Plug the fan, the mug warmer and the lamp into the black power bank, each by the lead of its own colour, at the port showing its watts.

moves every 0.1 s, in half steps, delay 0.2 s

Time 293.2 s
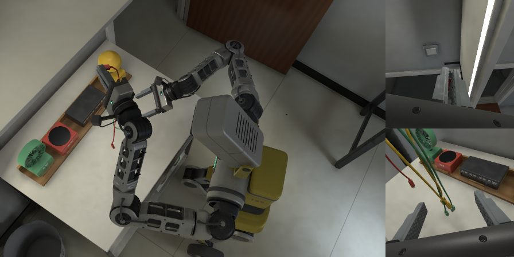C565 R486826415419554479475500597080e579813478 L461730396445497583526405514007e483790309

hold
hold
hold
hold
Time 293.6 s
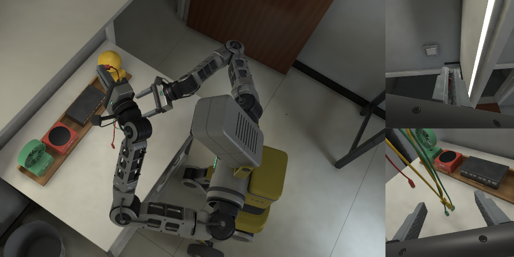C565 R486826415419554479475500597080e579813478 L461730396445497583526405514007e483790309

hold
hold
hold
hold
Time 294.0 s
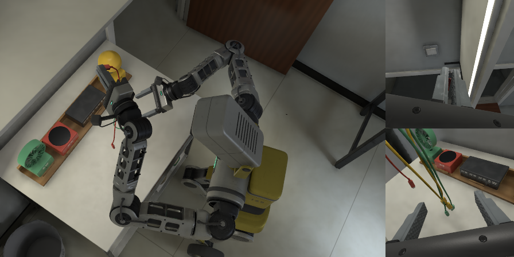C565 R486826415419554479475500597080e579813478 L461730396445497583526405514007e483790309

hold
hold
hold
hold
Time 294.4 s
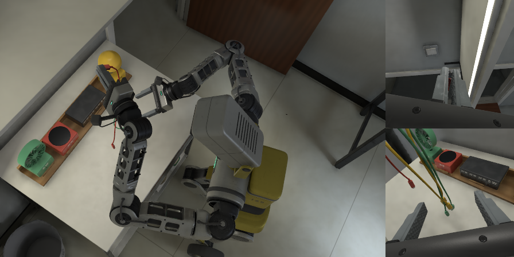C565 R486826415419554479475500597080e579813478 L461730396445497583526405514007e483790309

hold
hold
hold
hold
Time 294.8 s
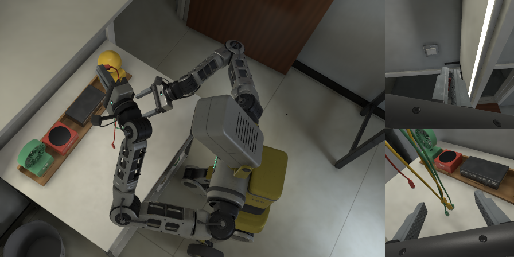C565 R486826415419554479475500597080e579813478 L461730396445497583526405514007e483790309

hold
hold
hold
hold
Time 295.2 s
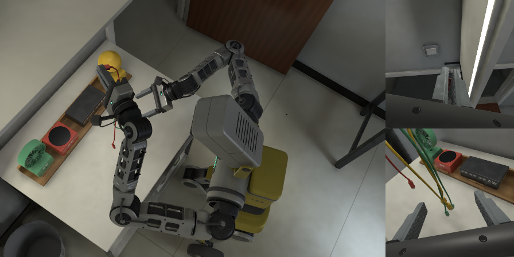C565 R486826415419554479475500597080e579813478 L461730396445497583526405514007e483790309

hold
hold
hold
hold
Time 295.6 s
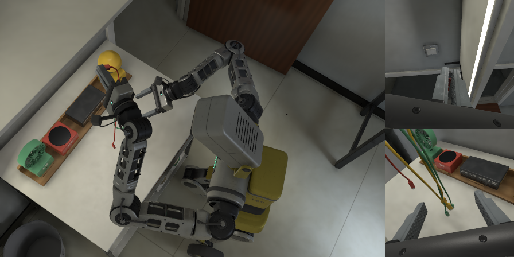C565 R486826415419554479475500597080e579813478 L461730396445497583526405514007e483790309

hold
hold
hold
hold
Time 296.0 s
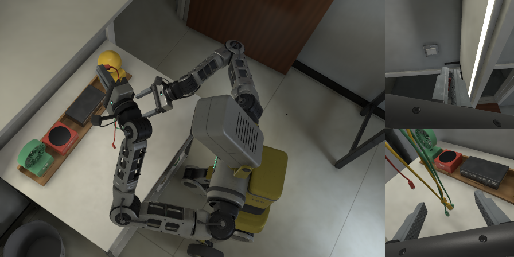C565 R486826415419554479475500597080e579813478 L461730396445497583526405514007e483790309

hold
hold
hold
hold
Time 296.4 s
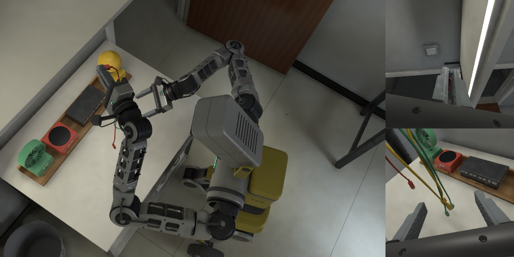C565 R486826415419554479475500597080e579813478 L461730396445497583526405514007e483790309

hold
hold
hold
hold
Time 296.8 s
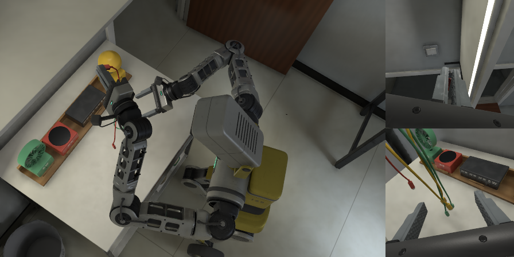C565 R486826415419554479475500597080e579813478 L461730396445497583526405514007e483790309

hold
hold
hold
hold
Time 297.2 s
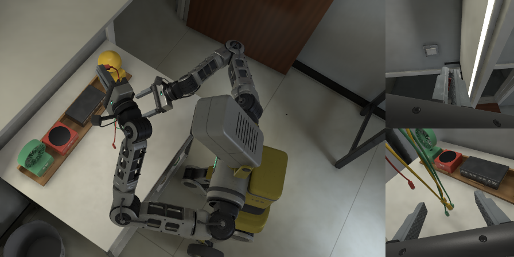C565 R486826415419554479475500597080e579813478 L461730396445497583526405514007e483790309

hold
hold
hold
hold
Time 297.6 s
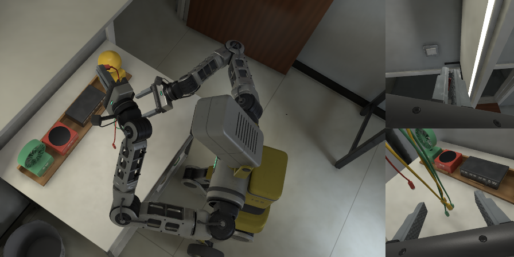C565 R486826415419554479475500597080e579813478 L461730396445497583526405514007e483790309

hold
hold
hold
hold
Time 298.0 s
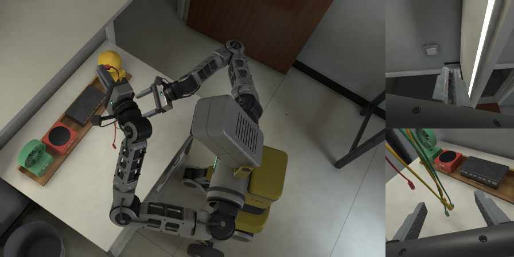C565 R486826415419554479475500597080e579813478 L461730396445497583526405514007e483790309

hold
R486510483
R470520465
R461526462
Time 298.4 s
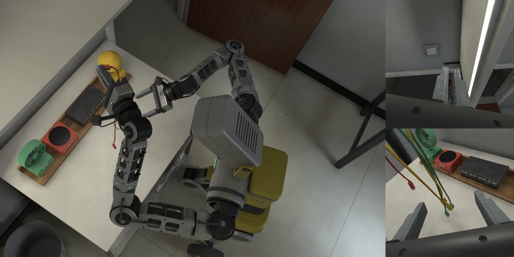C565 R486826415418554479475500597080e577815477 L461730396445497583526405514007e483790309

R462526469
R462526478
R458528486
R458528489
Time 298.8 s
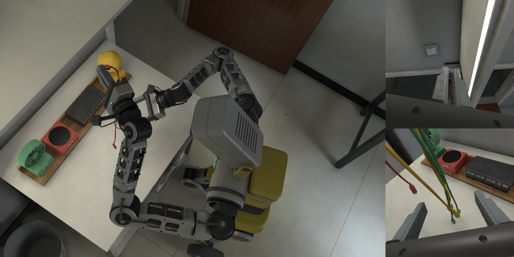C565 R478832407419554479475500597080e565823472 L461730396445497583526405514007e483790309

R464524489
R479514494
R493504498
hold
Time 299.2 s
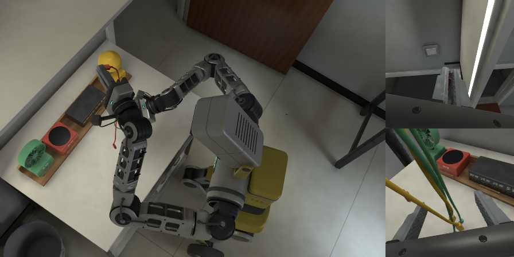C565 R469838405419554479475500597080e560827469 L461730396445497583526405514007e483790309

R501500502500502500497
hold
R500500500500500500497
hold
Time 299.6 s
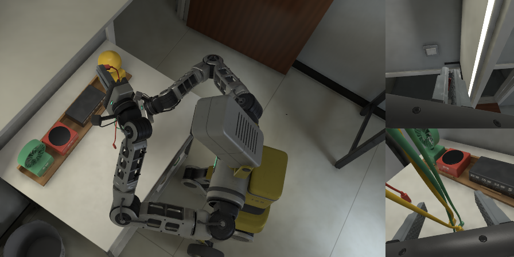C565 R469838405418554479475500597077e560827469 L461730396445497583526405514007e483790309

R500500500500500500497
hold
R500500500500500500497
hold
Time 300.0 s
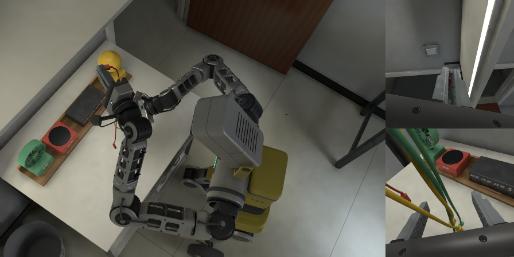C565 R469838405418554479475500597071e560827468 L461730396445497583526405514007e483790309

R500500500500500500497
hold
R500500500500500500497
hold
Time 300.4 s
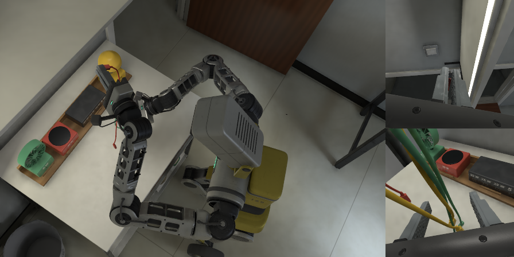C565 R469838405418554479475500597065e560827468 L461730396445497583526405514007e483790309

R500500500500500500497
hold
R500500500500500500497
hold
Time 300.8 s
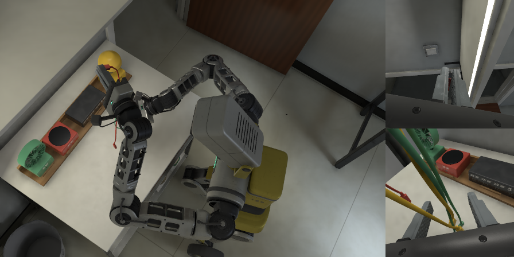C565 R469838405418554479475500597059e560827468 L461730396445497583526405514007e483790309

R500500500500500500497
hold
R500500500500500500497
hold
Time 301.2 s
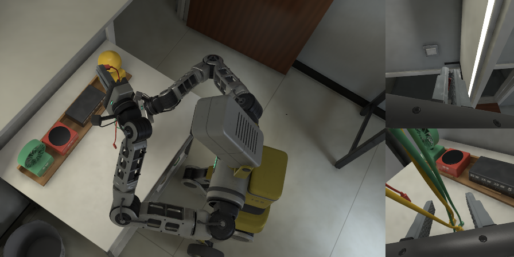C565 R469838405418554479475500597053e560827468 L461730396445497583526405514007e483790309

R500500500500500500497
hold
R500500500500500500497
hold
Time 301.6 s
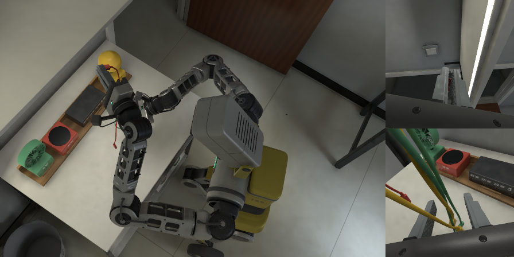C565 R469838405418554479475500597047e560827468 L461730396445497583526405514007e483790309

R500500500500500500497
hold
R500500500500500500497
hold
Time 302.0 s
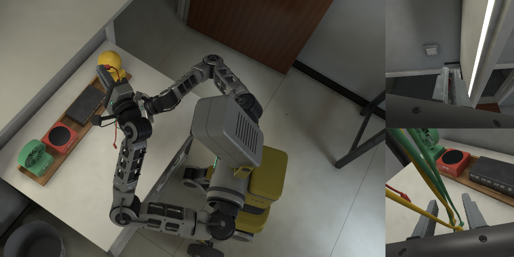C565 R469838405418554479475500597041e560827468 L461730396445497583526405514007e483790309

R500500500500500500497
hold
R500500500500500500497
hold
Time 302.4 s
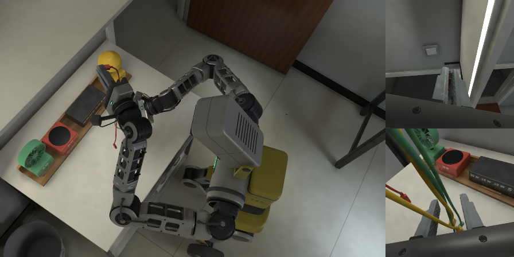C565 R469838405418554479475500597035e560827468 L461730396445497583526405514007e483790309

R500500500500500500497
hold
R500500500500500500497
hold
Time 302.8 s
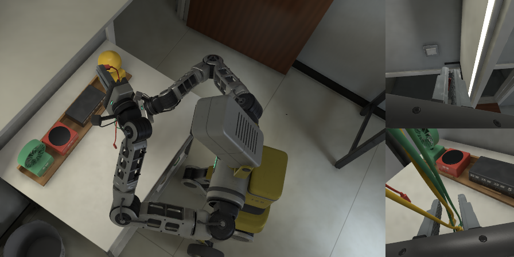C565 R469838405418554479475500597029e560827468 L461730396445497583526405514007e483790309

R500500500500500500497
hold
R500500500500500500497
hold
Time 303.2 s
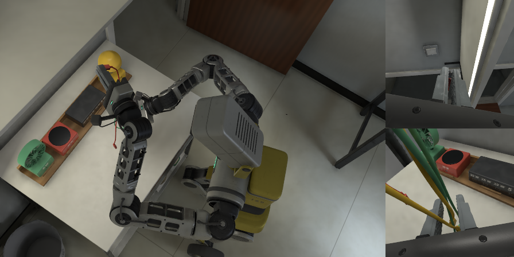C565 R469838405418554479475500597023e560827468 L461730396445497583526405514007e483790309

R500500500500500500497
hold
R500500500500500500497
hold
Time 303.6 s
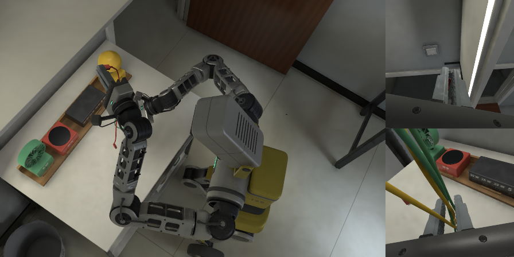C565 R469838405418554479475500597017e560827468 L461730396445497583526405514007e483790309

R500500500500500500497
hold
R500500500500500500497
hold
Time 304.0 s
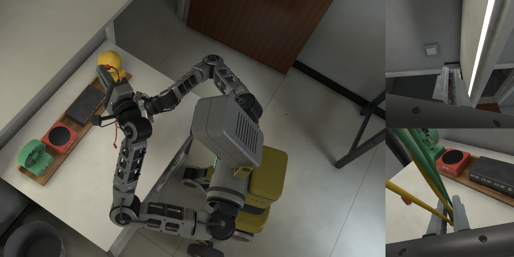C565 R469838405418554479475500597011e560827468 L461730396445497583526405514007e483790309

R500500500500500500497
hold
hold
hold
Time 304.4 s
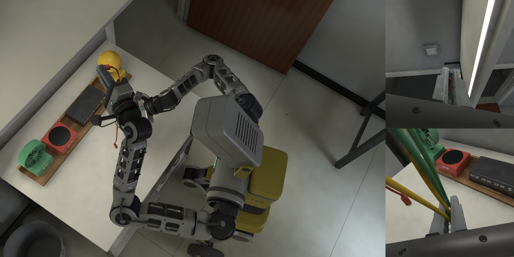C565 R469838405418554479475500597005e560827468 L461730396445497583526405514007e483790309

hold
R500500500500500500507
hold
R500500500500500500507
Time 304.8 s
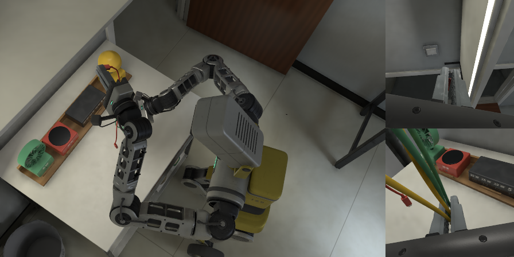C565 R469838405418554479475500597005e560827468 L461730396445497583526405514007e483790309

hold
hold
hold
hold
